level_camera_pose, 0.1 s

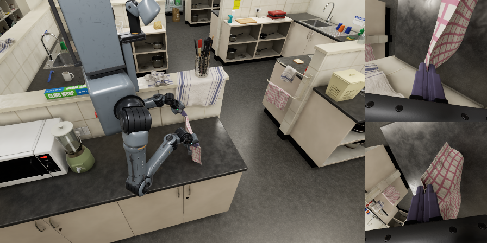R 89 998 844, 47 82 34, -84 53 -13, 3. L 13 997 1145, 53 84 15, -80 55 -23, 3. Base. Camera 2139, 0 68 73, 100 0 0
R522750461547582534416553487003 L503749536553584515420555477003 B500500500

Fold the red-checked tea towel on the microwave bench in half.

R524747461550579536418556489006 L505746537556582516422558478005
